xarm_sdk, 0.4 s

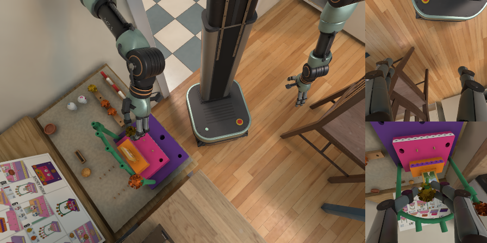R 288 -435 1006, 42 -45 -79, 85 49 17, 25, tips 0 -23 145, 12 16 146, -12 22 146. L 144 333 625, -3 12 -99, -100 1 4, 126, tips 0 75 145, 12 -74 147, -12 -74 147. Base. Camera 485 -273 1592, -31 0 -95, 21 98 -7
right.set_servo_cartesian([287.9, -434.9, 1006.1, 168.0, 36.2, 112.9])
right.set_gripper_position(168)
right.move_thumb(0.0, -23.1, 145.3)
right.move_index(11.5, 16.1, 146.3)
right.move_middle(-11.5, 21.6, 146.3)
left.set_servo_cartesian([143.7, 333.2, 624.8, 177.9, 7.1, -90.8])
left.set_gripper_position(850)
left.move_thumb(0.0, 75.1, 145.5)
left.move_index(11.5, -74.1, 146.5)
left.move_middle(-11.5, -74.1, 146.5)
base.move(0.0, 0.0, 0.0)

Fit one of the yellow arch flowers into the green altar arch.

right.set_servo_cartesian([357.7, -428.9, 1080.8, 171.9, 60.0, 125.9])
right.set_gripper_position(70)
right.move_thumb(0.0, -17.1, 143.7)
right.move_index(11.5, 12.4, 145.3)
right.move_middle(-11.5, 16.6, 145.4)
left.set_servo_cartesian([143.8, 333.8, 624.5, 178.0, 7.1, -90.8])
base.move(0.1, 0.0, 0.0)
